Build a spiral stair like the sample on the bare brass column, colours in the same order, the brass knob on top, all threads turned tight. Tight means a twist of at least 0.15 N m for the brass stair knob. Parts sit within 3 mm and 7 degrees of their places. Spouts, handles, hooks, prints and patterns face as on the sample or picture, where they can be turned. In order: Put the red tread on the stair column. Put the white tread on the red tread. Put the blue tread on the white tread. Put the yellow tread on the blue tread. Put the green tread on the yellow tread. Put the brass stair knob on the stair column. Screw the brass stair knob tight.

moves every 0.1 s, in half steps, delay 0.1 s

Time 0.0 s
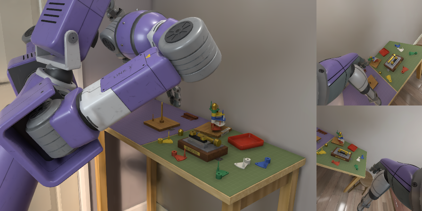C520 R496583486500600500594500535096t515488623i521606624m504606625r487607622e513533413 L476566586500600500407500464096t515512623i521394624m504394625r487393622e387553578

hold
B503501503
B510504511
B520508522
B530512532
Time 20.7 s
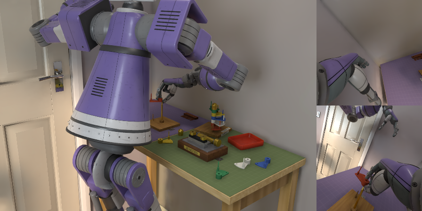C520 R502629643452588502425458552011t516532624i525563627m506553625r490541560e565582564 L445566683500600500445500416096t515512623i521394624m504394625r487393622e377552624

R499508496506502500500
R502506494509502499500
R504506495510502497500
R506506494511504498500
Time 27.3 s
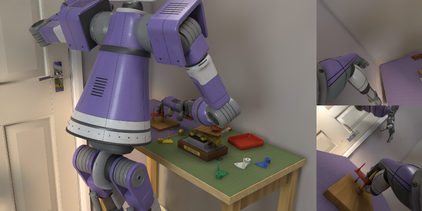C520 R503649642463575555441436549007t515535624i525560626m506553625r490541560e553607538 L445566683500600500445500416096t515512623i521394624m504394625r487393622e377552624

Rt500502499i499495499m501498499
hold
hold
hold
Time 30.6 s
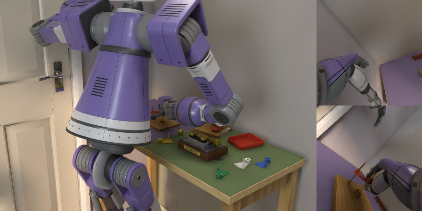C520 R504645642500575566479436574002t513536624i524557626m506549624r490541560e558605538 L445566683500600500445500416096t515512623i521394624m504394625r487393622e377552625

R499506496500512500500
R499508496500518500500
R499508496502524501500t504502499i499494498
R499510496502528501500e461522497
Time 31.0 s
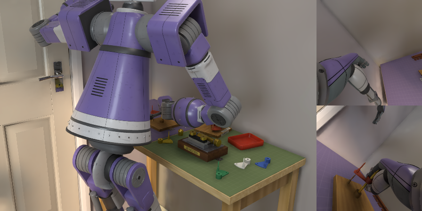C520 R504645642507575565487436575002t514536624i524558626m506549624r490541560e553608537 L445566683500600500445500416096t515512623i521394624m504394625r487393622e377552625

R498512495500528500500
R498512495500522500500
R498514495500516500500
hold
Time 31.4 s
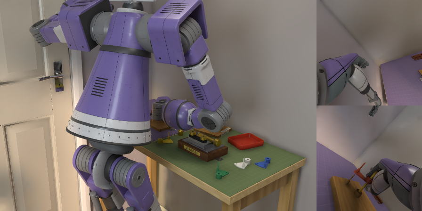C520 R504646641518575564502435576001t514537623i525556625m506550625r490541560e545611537 L445566683500600500445500416096t515512623i521394624m504394625r487393622e377552624

hold
hold
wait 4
R499508497t502500500i499497499m500499500
R499506497t500501500i500499500m500500501
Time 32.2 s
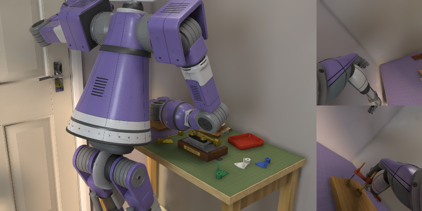C520 R504646641520575563503435576001t514537623i525557626m506550625r490541560e545611537 L445566683500600500445500416096t515512623i521394624m504394625r487393622e377552625

Rt500499500i500501500m500501500
Rt500498500i500502500m500502499
Rt501497500i500502500m500502499
Rt501496500i500502500m500503500
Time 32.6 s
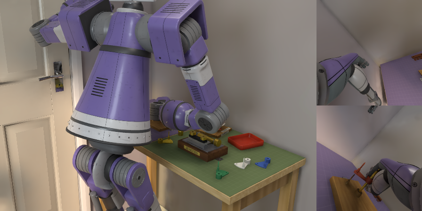C520 R504646641520575563503435576006t513535623i525560626m506553625r490541560e545611537 L445566683500600500445500416096t515512623i521394624m504394625r487393622e377552625

Rt502489501i500509499m500514500r500499502
Rt502480501i498515499m500520499r500499504
Rt502476500i499521498m500527498r500499504
Rt501487501i498514500m500522499r500500503
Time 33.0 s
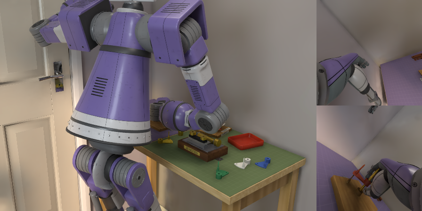C520 R504647641520575563503435576048t515514624i524578624m506577624r490540564e545612537 L445566683500600500445500416096t515512623i521394624m504394625r487393622e377552624

Rt500498501i499504501m500507501r500500502
Ri500498501m500497502
Ri500496500
Rt500502500
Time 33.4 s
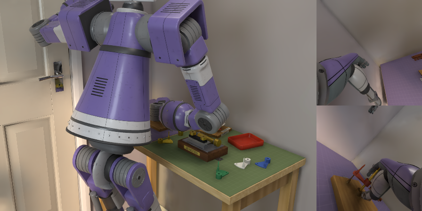C520 R504647641520575563503435576047t515516625i524577625m506578625r490540566e545612537 L445566683500600500445500416096t515512623i521394624m504394625r487393622e377552624

Ri500499500m501498500
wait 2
R501492496
R502482494
R501464496
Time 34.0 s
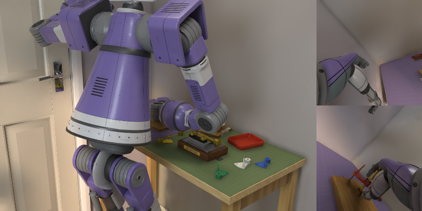C520 R504645640520575563503435576046t515516625i524577625m507577625r490540566e546611536 L445566683500600500445500416096t515512623i521394624m504394625r487393622e377552625

R503448499e517492506
R502436501498500499500e522486510
R500436500493496502500e523484513
R501454503485486505500e537476515
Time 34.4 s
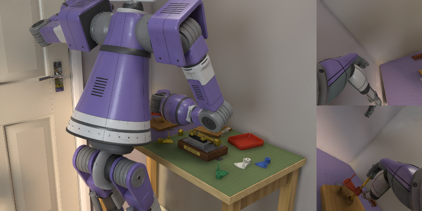C520 R504634640519576562502436577046t515516625i524577625m507577625r490540566e550609538 L445566683500600500445500416096t515512623i521394624m504394625r487393622e377552624

R501476503478478509500e550468520
R501488504473474511500
R501492503473472511500
R501492503473472511500
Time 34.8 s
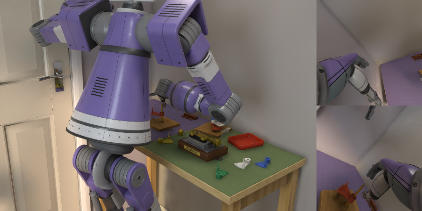C520 R504629640505586550493450586046t515516625i524577625m507577625r490540566e561600544 L445566683500600500445500416096t515512623i521394624m504394625r487393622e377552625

R499494502472474513500
R501494504470474513500
R501494504470472513500
R501494504470472513500
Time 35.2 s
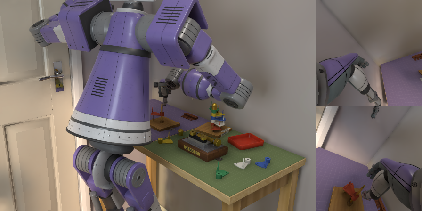C520 R503627640487595528476470592046t515516625i524577625m507577625r490540566e570587552 L445566683500600500445500416096t515512623i521394624m504394625r487393622e377552624

R499494504470474513500e528422546
R499494504473474511500
R501494504473474511500
R501496504470474513500
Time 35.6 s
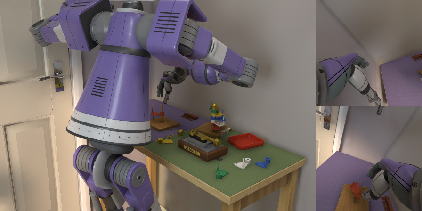C520 R503626640476597503459487590046t515516625i524577625m507577625r490540566e575571562 L445566683500600500445500416096t515512623i521394624m504394625r487393622e377552624

R498498506473476511500
R496508505475478510500
R496526501480480510500
R498542499489488507500
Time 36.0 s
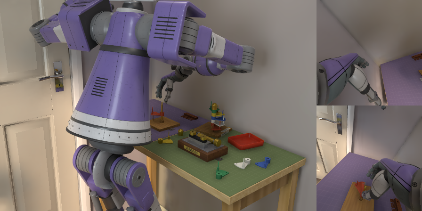C520 R503627640470594483446498584046t515516625i524577625m507577625r490540566e570569569 L445566683500600500445500416096t515512623i521394624m504394625r487393622e377552624

R498548499
R499540497
R500528500
R500512500500500500500
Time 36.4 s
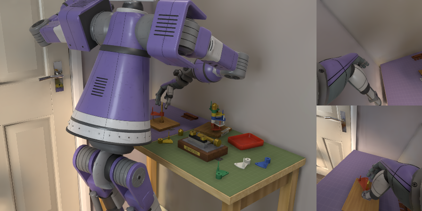C520 R502637640469593479443500582046t515516625i524577625m507577625r490540566e567574569 L445566683500600500445500416096t515512623i521394624m504394625r487393622e377552624

R500504500
hold
hold
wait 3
R500506500t500505500i500495500m500495500
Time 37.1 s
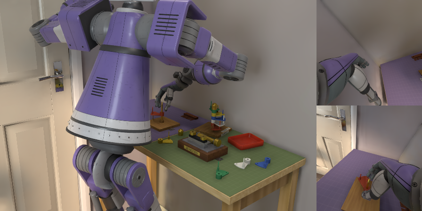C520 R502637640469593479443500582045t515517625i524577625m507577625r490540566e567574569 L445566683500600500445500416096t515512623i521394624m504394625r487393622e377552624

R500514500
R498522499t500505500i500495500m500495500
R498528499t500504499
R500526500t501512497i499494499m499494498r500500498
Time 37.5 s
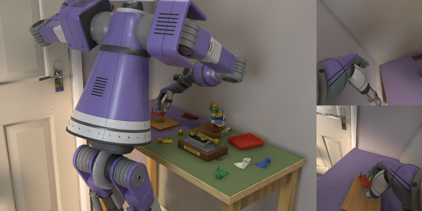C520 R502642640469593479443500582035t515522625i524572625m507572625r490540566e565577569 L445566683500600500445500416096t515512623i521394624m504394625r487393622e377552624

R499516502t500503499i500498499m500498499r500500501
R500508500t500498500i500501500m500501500r500500501
Ri501502501
hold
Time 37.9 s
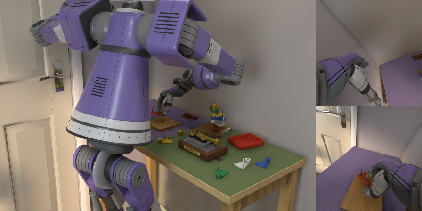C520 R502644640469593479443500582031t515524624i524571625m507570624r490540566e564578569 L445566683500600500445500416096t515512623i521394624m504394625r487393622e377552624

Rm500501501
Rt500501501i500497500m500498501
Rt500504501i500494500m500496501
Rm500495500
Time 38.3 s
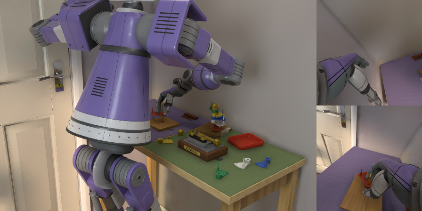C520 R502644640469593479443500582028t515525625i524567626m506569626r490540566e564578569 L445566683500600500445500416096t515512623i521394624m504394625r487393622e377552624

Rt500505500i500494500m500494500
Rt500506500i500494500m500493500
Ri500494500m500494500
Rt499505500i500494500m500493499
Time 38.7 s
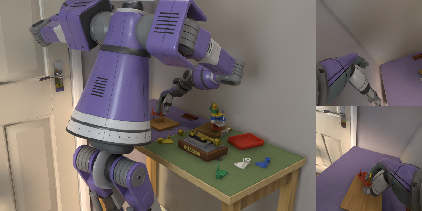C520 R502644640469593479443500582017t516530625i524560626m506564627r490540566e564578569 L445566683500600500445500416096t515512623i521394624m504394625r487393622e377552624

R498500499t499500500i500494500m500492499
Ri499494499m500492498
Rt500500499i499499499m500492498
Rm500492498
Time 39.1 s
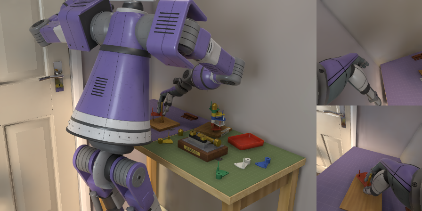C520 R502644641469593479443499582015t514528625i524556626m506559626r490540566e564578569 L445566683500600500445500416096t515512623i521394624m504394625r487393622e377552624

Rt501507498i499497499m500497498r500500499
Rt501510498i499494499m500496498r500500497
hold
Rm500495498r500500497
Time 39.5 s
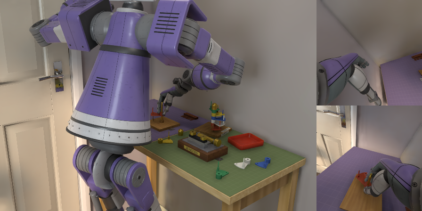C520 R502644640469593479443500582013t514530625i524556626m506560626r490540564e564578569 L445566683500600500445500416096t515512623i521394624m504394625r487393622e377552624

Rr500500497
Rr500500497
hold
Rr500501498
R501498498
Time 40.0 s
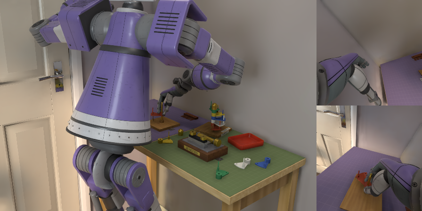C520 R502644640469593479443500582013t514530625i524556626m507560626r490540560e564578569 L445566683500600500445500416096t515512623i521394624m504394625r487393622e377552624

R500494500
R500492500500498500500
R500490500500496500500t502507499
R498492499500488500500t502506499
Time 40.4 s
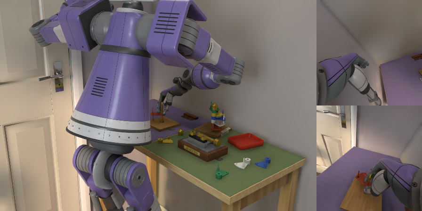C520 R502643640469593478442500581013t514530625i524556626m507560626r490541559e564578569 L445566683500600500445500416096t515512623i521394624m504394625r487393622e377552624

R497494501500480500500r500500501
R499498502500472500500
R497498501500466500500e470496530
R498500499500468500500
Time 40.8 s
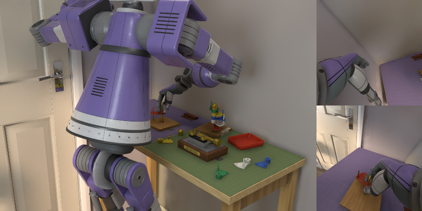C520 R502642640473593474429500571013t514530625i524556626m507559626r490541560e560578573 L445566683500600500445500416096t515512623i521394624m504394625r487393622e377552624

R500500500500474500500
R500500500
hold
hold
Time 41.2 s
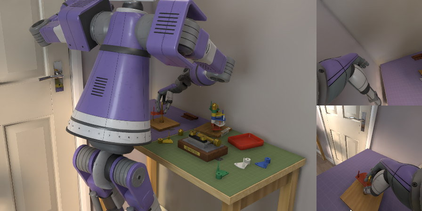C520 R502642640477593470419500559013t514529625i524556626m507559626r490541560e556577576 L445566683500600500445500416096t515512623i521394624m504394625r487393622e377552624

hold
hold
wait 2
R500500500501506498500
R500500500501514496500
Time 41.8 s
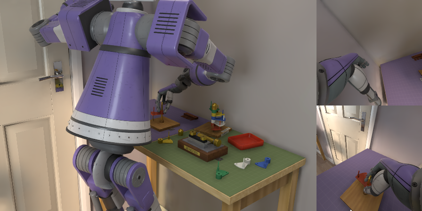C520 R502642640478593471421500561013t515529625i524556626m507559626r490541560e557577575 L445566683500600500445500416096t515512623i521394624m504394625r487393622e377552624

R500502500501520496500
R500502500501526496500
R500502500501524496500
R498500499503518497500
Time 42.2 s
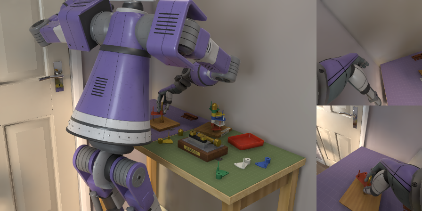C520 R502642641476594476432502573013t515529625i524556626m507559626r490541560e562576572 L445566683500600500445500416096t515512623i521394624m504394625r487393622e377552624

hold
hold
R500500500500500500500
hold
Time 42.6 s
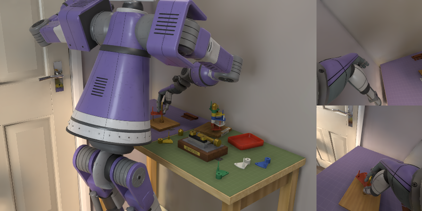C520 R502642641476594478435501576013t515529625i524556626m507559626r490541560e563576571 L445566683500600500445500416096t515512623i521394624m504394625r487393622e377552624

hold
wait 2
R497502501501496496500
R497504501502492494500
R497508501
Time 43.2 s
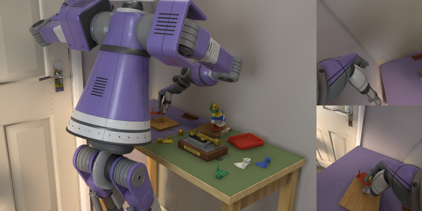C520 R502643641479595478433502574013t515529625i524556626m507558626r490541560e562576572 L445566683500600500445500416096t515512623i521394624m504394625r487393622e377552624

R498514499503498499500i499496499m499497499
R500520500
R500526500e492508504
R499524502
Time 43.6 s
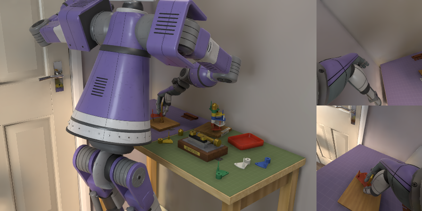C520 R502647641479595478432502573013t515529625i524555626m506558626r490541560e561578572 L445566683500600500445500416096t515512623i521394624m504394625r487393622e377552624

R499518502
R500510500500500500500
hold
hold
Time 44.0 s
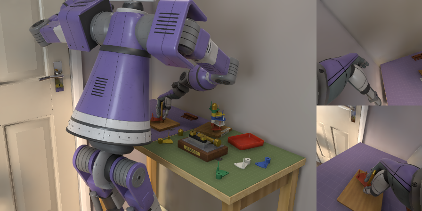C520 R502649641479595478432502573013t515528625i524555626m506558626r490541560e560579572 L445566683500600500445500416096t515512623i521394624m504394625r487393622e377552624

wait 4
Rt501504499i500498499m500499499
Rt500501500i500499500m500499500
Rt500499500i500501500m500501500
Rt500498500i499502500m500502500
Rt500498500i499503500m500503500
